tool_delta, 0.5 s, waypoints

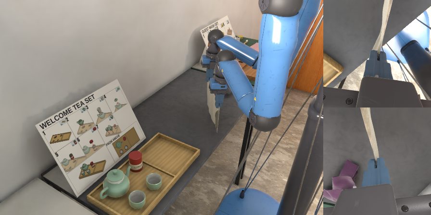R 245 700 1382, -5 100 4, -100 -5 -5, 2. L 255 700 1133, -1 100 7, 100 1 5, 2. Base. Camera 863, 0 54 84, 100 -1 0

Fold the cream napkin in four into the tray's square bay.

R500528541509504484502 L500507541496492484502 B500500500
